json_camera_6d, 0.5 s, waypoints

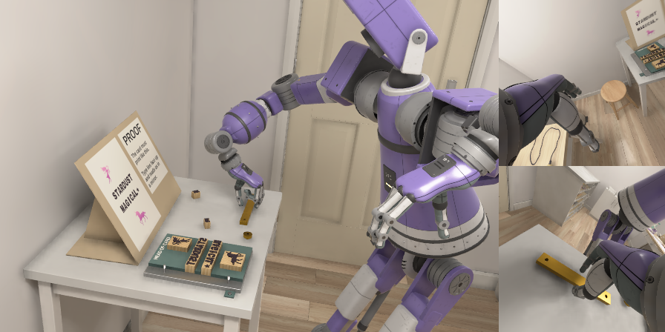R -1 117 1527, -7 91 40, 98 14 -13, 19, tips 15 23 124, 15 71 125, 6 43 74, -10 40 66. L 251 104 765, -8 91 40, 99 1 17, 96, tips 15 12 123, 21 -106 124, 4 -106 125, -13 -107 122. Base. Camera 747, 8 -91 -40
{"right": {"position": [-0.001, 0.117, 1.527], "rotation": [0.174, -0.387, 0.905, 0.982, 0.137, -0.130], "gripper": 0.019, "thumb": [0.015, 0.023, 0.124], "index": [0.015, 0.071, 0.125], "middle": [0.006, 0.043, 0.074], "ring": [-0.010, 0.040, 0.066]}, "left": {"position": [0.251, 0.104, 0.765], "rotation": [-0.149, -0.408, 0.901, 0.986, 0.011, 0.168], "gripper": 0.096, "thumb": [0.015, 0.012, 0.123], "index": [0.021, -0.106, 0.124], "middle": [0.004, -0.106, 0.125], "ring": [-0.013, -0.107, 0.122]}, "base": [0.000, 0.000, 0.000]}

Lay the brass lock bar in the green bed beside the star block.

{"right": {"position": [-0.002, 0.126, 1.531], "rotation": [0.175, -0.388, 0.905, 0.982, 0.140, -0.129], "gripper": 0.009, "thumb": [0.015, 0.031, 0.124], "index": [0.014, 0.067, 0.125], "middle": [0.006, 0.043, 0.074], "ring": [-0.010, 0.040, 0.065]}, "left": {"position": [0.251, 0.104, 0.767], "rotation": [-0.149, -0.408, 0.901, 0.986, 0.011, 0.168], "gripper": 0.096, "thumb": [0.015, 0.012, 0.123], "index": [0.021, -0.106, 0.124], "middle": [0.004, -0.106, 0.125], "ring": [-0.013, -0.107, 0.122]}, "base": [0.000, 0.000, 0.000]}
